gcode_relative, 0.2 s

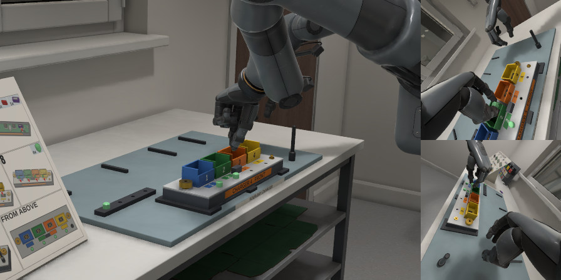R 513 -178 120, 0 1 -100, 47 88 1, 26, tips 17 26 123, 25 68 125, 6 68 124, -13 40 67. L 460 71 115, 16 6 -98, -80 60 -9, 0, tips 16 -34 123, 24 -57 125, 6 -45 64, -14 -42 57. Base. Camera -139 1297 476, 45 -85 -26, -88 -48 4

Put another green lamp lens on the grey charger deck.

T1 G91 G1 X0.0 Y0.0 Z0.0 A0.0 B0.0 C0.0 S26.1
T2 G91 G1 X-9.4 Y-16.6 Z-5.8 A0.1 B0.1 C-3.0 S0.0
